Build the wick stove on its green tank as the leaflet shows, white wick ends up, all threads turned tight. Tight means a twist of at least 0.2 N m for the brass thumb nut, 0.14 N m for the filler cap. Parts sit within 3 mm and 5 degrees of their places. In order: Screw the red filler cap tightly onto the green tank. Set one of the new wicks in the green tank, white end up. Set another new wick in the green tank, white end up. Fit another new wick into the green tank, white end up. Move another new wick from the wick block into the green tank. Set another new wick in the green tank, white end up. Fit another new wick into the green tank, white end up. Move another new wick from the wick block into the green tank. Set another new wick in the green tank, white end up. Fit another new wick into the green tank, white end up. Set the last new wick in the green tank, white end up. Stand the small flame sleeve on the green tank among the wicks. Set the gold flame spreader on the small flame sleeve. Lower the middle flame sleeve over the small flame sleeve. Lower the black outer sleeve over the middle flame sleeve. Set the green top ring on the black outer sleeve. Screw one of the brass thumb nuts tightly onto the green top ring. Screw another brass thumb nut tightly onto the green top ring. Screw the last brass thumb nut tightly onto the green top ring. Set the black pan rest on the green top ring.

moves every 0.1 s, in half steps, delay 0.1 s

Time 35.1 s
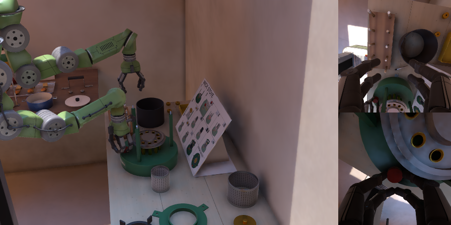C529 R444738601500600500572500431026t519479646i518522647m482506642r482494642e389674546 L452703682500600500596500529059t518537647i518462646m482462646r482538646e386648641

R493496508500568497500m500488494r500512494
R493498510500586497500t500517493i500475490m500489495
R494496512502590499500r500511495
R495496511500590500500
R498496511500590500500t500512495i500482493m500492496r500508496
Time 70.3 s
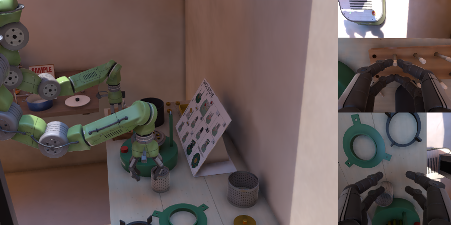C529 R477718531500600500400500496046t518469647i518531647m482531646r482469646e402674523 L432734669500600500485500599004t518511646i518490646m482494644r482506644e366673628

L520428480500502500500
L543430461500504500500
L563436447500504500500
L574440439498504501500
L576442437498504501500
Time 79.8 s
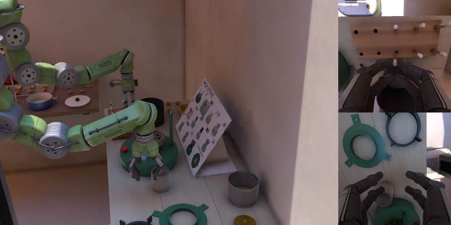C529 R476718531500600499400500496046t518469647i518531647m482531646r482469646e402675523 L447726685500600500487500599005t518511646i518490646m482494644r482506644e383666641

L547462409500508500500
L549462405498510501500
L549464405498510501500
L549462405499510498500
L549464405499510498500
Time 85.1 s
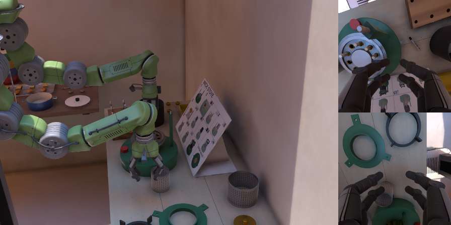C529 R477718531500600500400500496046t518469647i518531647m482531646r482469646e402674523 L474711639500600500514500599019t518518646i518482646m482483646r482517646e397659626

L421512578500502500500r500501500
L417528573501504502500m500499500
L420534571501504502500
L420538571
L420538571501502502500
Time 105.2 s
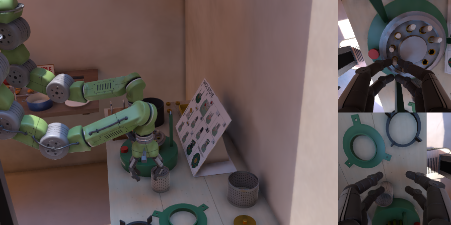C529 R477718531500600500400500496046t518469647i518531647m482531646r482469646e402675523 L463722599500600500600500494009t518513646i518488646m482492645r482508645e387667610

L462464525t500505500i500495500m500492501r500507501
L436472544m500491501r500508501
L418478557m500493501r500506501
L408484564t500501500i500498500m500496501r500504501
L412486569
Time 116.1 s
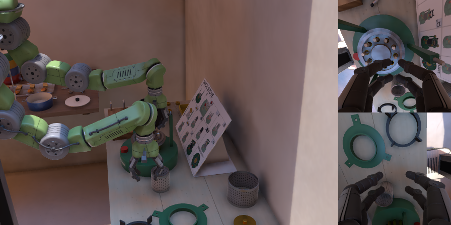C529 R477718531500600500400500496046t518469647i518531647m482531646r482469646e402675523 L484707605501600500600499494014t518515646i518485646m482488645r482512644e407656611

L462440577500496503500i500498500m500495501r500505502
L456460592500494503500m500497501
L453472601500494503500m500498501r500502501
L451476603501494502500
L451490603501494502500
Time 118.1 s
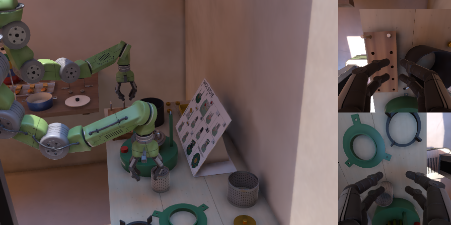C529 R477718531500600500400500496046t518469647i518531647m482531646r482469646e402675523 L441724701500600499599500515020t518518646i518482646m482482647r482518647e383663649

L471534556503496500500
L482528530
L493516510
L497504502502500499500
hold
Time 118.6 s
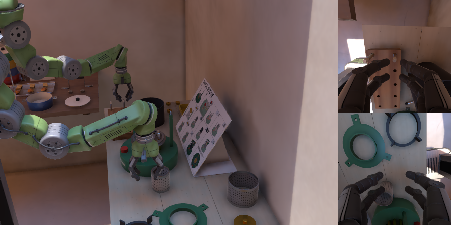C529 R477718531500600499400500496046t518469647i518531647m482531646r482469646e402675523 L436731713500600500599500517020t518518646i518482646m482482647r482518647e383663656

L498496497
hold
L498500494
L498504494
L498510494
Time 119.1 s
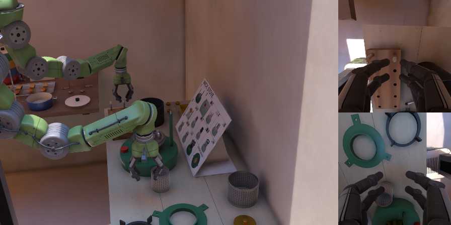C529 R476718531500600499400500496046t518469647i518531647m482531646r482469646e402675523 L436732712500600500599500517020t518518646i518482646m482482647r482518647e383664656

L498514497t500498500i500502500m500503500r500497500
L498518497t500496500i500504500m500505500r500495500
L497518500m500505500
L498512497t500496500i500504500m500505500r500495500
L499504498t500496500i500504500m500505500r500495500
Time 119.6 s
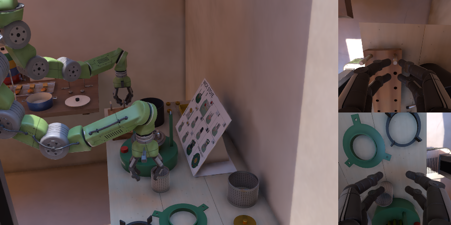C529 R477718531500600500400500496046t518469647i518531647m482531646r482469646e402675523 L436736712500600500599500517012t518514646i518486646m482487647r482513647e383665656

Lt500496500i500504500
Lt500499500i500503499m500503499r500497499
Lt500496498i500508497m500508497r500492497
Lt500492496i500513494m500513494r500488494
Lt500491496i500513494m500512494r500488494
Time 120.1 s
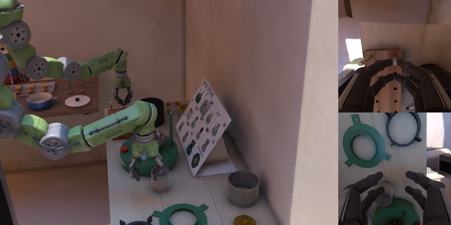C529 R476718531500600500400500496046t518469647i518531647m482531646r482469646e402675523 L436737712500600500599500517006t518511646i518489646m482493645r482507645e383665656

Lt500490496i500513494m500511495r500489495
hold
hold
L498498497t500491496
L498498494
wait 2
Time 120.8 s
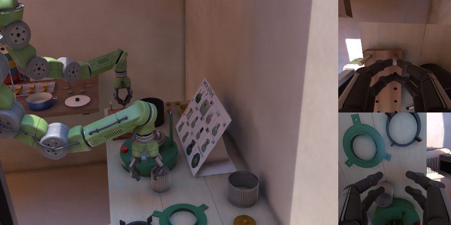C529 R477718531500600500400500496046t518469647i518531647m482531646r482469646e402675523 L436737712500600500599500517005t518510646i518490646m482494645r482506645e383665655

hold
L499478498
L499458496
L503440488
L507434472500498500500
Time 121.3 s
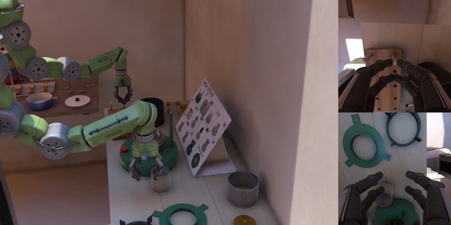C529 R477718531500600499400500496046t518469647i518531647m482531646r482469646e402675523 L436733711500600500599500517005t518510646i518490646m482494645r482506645e382665655

L520440446
L530452419498496501500
L537460404498494501500
L540462402498494501500
L541460401498494501500
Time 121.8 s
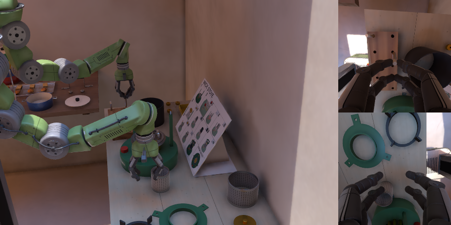C529 R476718531500600499400500496046t518469647i518531647m482531646r482469646e402675523 L442719696500600500598499520005t518510646i518490646m482494645r482506645e382664647

L539460400500494500500
L539460400500494500500
L539462400498494501500
L540460402497494500500
L538462403497494500500
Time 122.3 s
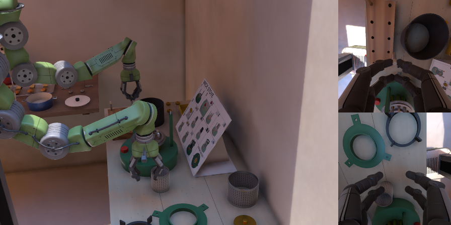C529 R476718531500600499400500496046t518469647i518531647m482531646r482469646e402675523 L453709671500600501597500525005t518510646i518490646m482494645r482506645e385662636

L538460403498494501500
L538460403500494500500
L540462402499494498500
L539468400499494498500
L540478399498494501500
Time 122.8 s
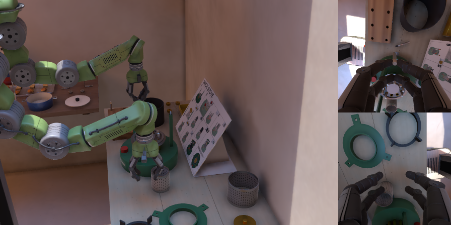C529 R477718531500600500400500496046t518469647i518531647m482531646r482469646e402675523 L464698643500600501595499531005t518510646i518490646m482494645r482506645e392657625

L540492399498494501500
L542502398499496498500
L539510397499496498500
L539514397499494498500
L539514400499494498500
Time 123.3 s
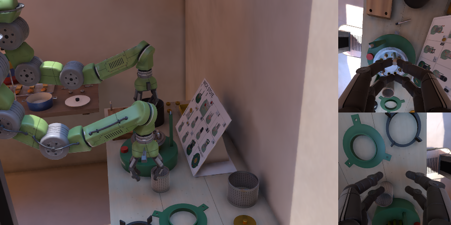C529 R477718531500600500400500496046t518469647i518531647m482531646r482469646e402675523 L474698618500600501594500535005t518510646i518490646m482494645r482506645e400656617

L536516410499494498500
L529518422
L520526449499496498500
L508530477
L499522496
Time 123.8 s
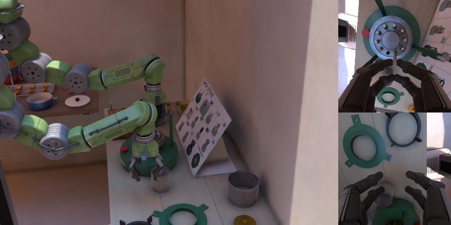C529 R477718531500600500400500496046t518469647i518531647m482531646r482469646e402675523 L483703597499600501592500539005t518510646i518490646m482494645r482506645e408655607

hold
hold
hold
hold
hold
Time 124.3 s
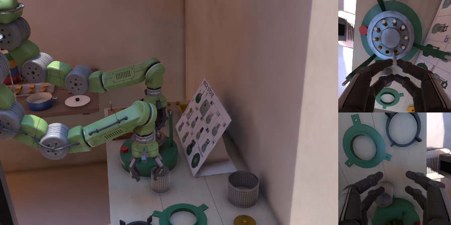C529 R476718531500600500400500496046t518469647i518531647m482531646r482469646e402675523 L483706596500600500592500540005t518510646i518490646m482494645r482506645e408657607

L498500504
hold
hold
L497498502
hold
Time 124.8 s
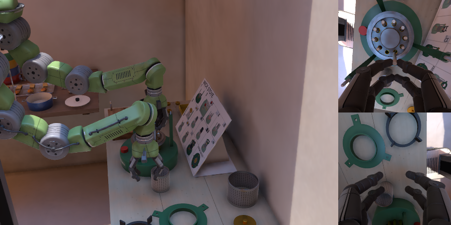C529 R477718531500600500400500496046t518469647i518531647m482531646r482469646e402675523 L484706596500600500592500540005t518510646i518490646m482494645r482506645e408657607

hold
L499498506499500498500
L500498510
hold
hold
hold
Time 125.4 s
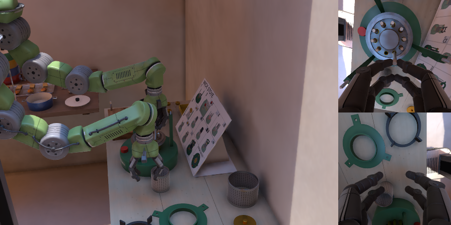C529 R477718531500600500400500496046t518469647i518531647m482531646r482469646e402675523 L484706597500600500592500540005t518510646i518490646m482494645r482506645e408657608

L497502500
L497506500
L497508500i500512495
L497510500
L497514500
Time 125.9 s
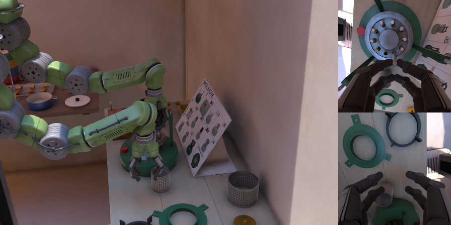C529 R477718531500600500400500496046t518469647i518531647m482531646r482469646e402675523 L484708597500600500592500540005t518510646i518489646m482494645r482506645e408658608

L498520501
L497532502
L496544501
L494550502
L496546501
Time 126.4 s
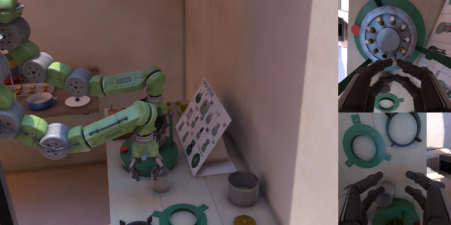C529 R477718531500600500400500496046t518469647i518531647m482531646r482469646e402675523 L484717597500600500592500540005t518510646i518489646m482494645r482506645e407660608

L496532501
L497516500
L497506502
L497500502
hold
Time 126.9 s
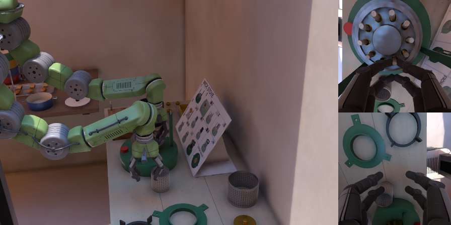C529 R477718531500600500400500496046t518469647i518531647m482531646r482469646e402675523 L484723597500600500592500540005t518510646i518489646m482494645r482506645e406663608

hold
L497500502t500493497i500509497m500508497r500492497
Lt500498499i500503499m500503499r500497499
Lt500501500i500499500m500499500r500501500
L497496502t500501500m500499500r500501500
L497480502t500502500i500498500m500498500r500502500
L496458505t500499500i500501500m500501500r500499500
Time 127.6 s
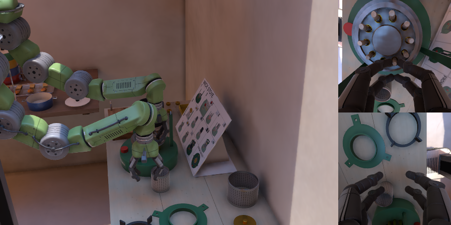C529 R477718531500600500400500496046t518469647i518531647m482531646r482469646e402675523 L484723597500600500592500540008t518512646i518488646m482492645r482507645e406663608

L491434521t500502500i500498500m500498500r500502500
L483422545498496501500t500505500i500495500m500492500r500508500
L477428574498494501500m500491501r500509501
L471444593500492500500t500504500m500492501r500508501
L467458604501490502500r500505501
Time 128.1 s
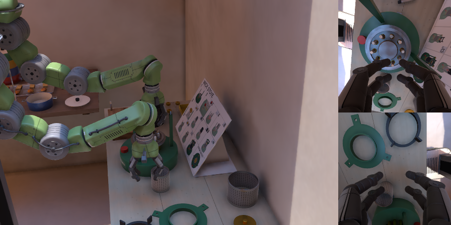C529 R477718531500600500400500496046t518469647i518531647m482531646r482469646e402675523 L481706608501600499590500543018t518517646i518483646m482485646r482514646e405660612

L467460604501490502500t500501501
L461462603501492502500i500499500m500498500
L453466599501492502500
L445484597501490502500
L438504595500490503500
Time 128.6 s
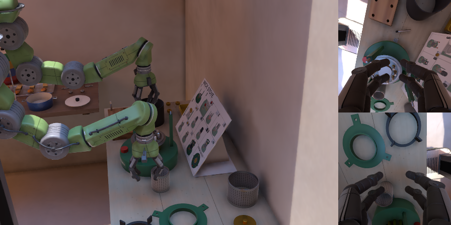C529 R477718531500600500400500496046t518469647i518531647m482531646r482469646e402675523 L471697634501600499587499550020t518518647i518482646m482482646r482518646e398658623

L436526592500490503500
L439536589501490502500
L440542588501490502500
L440540588501492502500
L439542586501492502500
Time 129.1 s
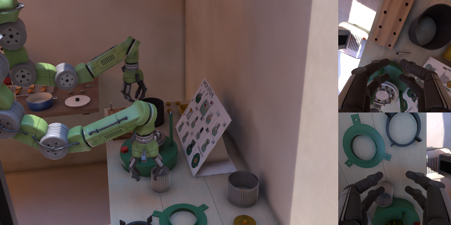C529 R476718531500600500400500496046t518469647i518531647m482531646r482469646e402675523 L455705658500600499582500558021t518518647i518482646m482481646r482518646e387663631

L439540586502492499500
L439540586502490499500
L439540586503490500500
L439542586501490502500
L440540588501492502500
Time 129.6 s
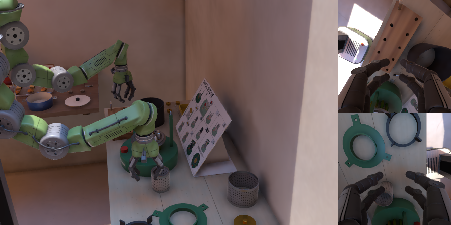C529 R476718531500600500400500496046t518469647i518531647m482531646r482469646e402675523 L439717684500600499576500565021t518518647i518482646m482481646r482518646e377670639

L440540588501492502500
L441540585503490500500
L443538581502490499500
L445536574502492499500
L460532554503494500500
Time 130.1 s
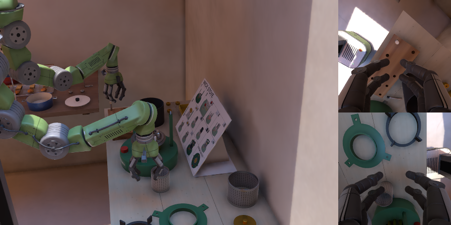C529 R477718531500600500400500496046t518469647i518531647m482531646r482469646e402675523 L425727704500600499571501570021t518518647i518482646m482481646r482518646e374672646

L477526529
L490514510
hold
hold
hold
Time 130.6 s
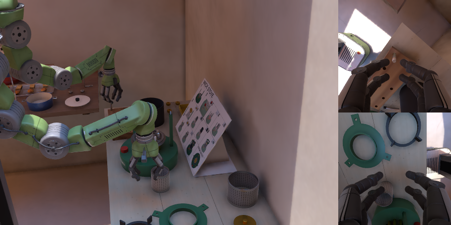C529 R477718531500600500400500496046t518469647i518531647m482531646r482469646e402675523 L421732710500600500570500571021t518518647i518482646m482481646r482518646e373673650

hold
L499498498
L500498497
hold
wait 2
L496506495
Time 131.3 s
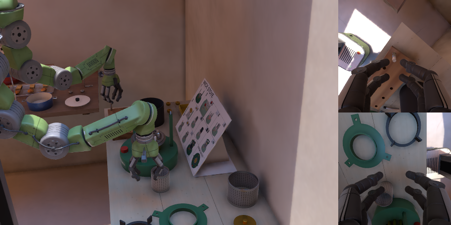C529 R477718531500600500400500496046t518469647i518531647m482531646r482469646e402675523 L421732710500600500570500571021t518518647i518482646m482481646r482518646e373673650

L496514495t500496499i500502500m500502500r500498500
L498520494t500494499i500504500m500504500r500496500
L500520497t500495500
L498514497t500496500i500504500m500504500r500496500
L497504500t500496500i500504500m500504500r500496500
